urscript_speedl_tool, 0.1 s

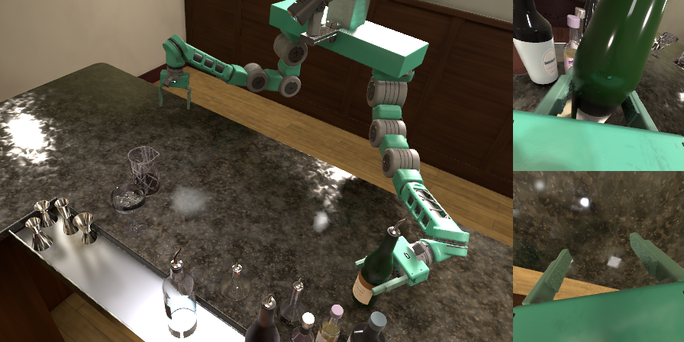R -282 901 1436, -6 99 -8, -100 -6 -1, 104. L 332 825 566, -91 24 -33, -34 0 94, 68. Base. Camera 954, 5 66 75, 100 -7 0

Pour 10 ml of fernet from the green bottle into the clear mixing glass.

speedl(in_tool([0.000, 0.000, 0.000, 0.00, 0.00, 0.00]), a=5) # right
rq_move(0) # right
speedl(in_tool([0.023, 0.065, 0.019, -0.22, 0.00, -0.15]), a=5) # left
rq_move(123) # left
set_base([0.000, 0.000, 0.00])
